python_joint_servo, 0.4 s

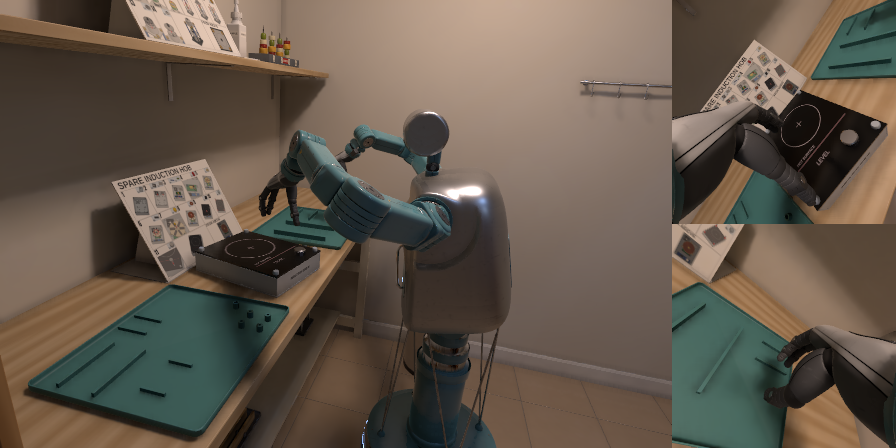R joints 135 70 -98 122 78 -85 61, 502 -318 172, 0 0 -100, 99 -17 0, 46, tips 15 17 124, 24 78 126, 6 78 125. L joints 150 66 -109 121 99 -69 32, 476 243 203, 0 0 -100, -91 41 0, 96, tips 15 12 123, 21 -106 124, 4 -106 126. Torso joints 194. Base. Camera 57 1163 529, 26 -91 -32, -95 -30 6
right.servo_j([2.357, 1.230, -1.703, 2.131, 1.368, -1.486, 1.060])
right.gripper.move(0.046)
right.move_thumb(0.015, 0.017, 0.124)
right.move_index(0.024, 0.078, 0.126)
right.move_middle(0.006, 0.078, 0.125)
left.servo_j([2.615, 1.158, -1.898, 2.118, 1.728, -1.212, 0.561])
left.gripper.move(0.096)
left.move_thumb(0.015, 0.012, 0.123)
left.move_index(0.021, -0.106, 0.124)
left.move_middle(0.004, -0.106, 0.126)
torso.move(0.194)
base.move(0.000, 0.000, 0.000)

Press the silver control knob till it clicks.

finish()
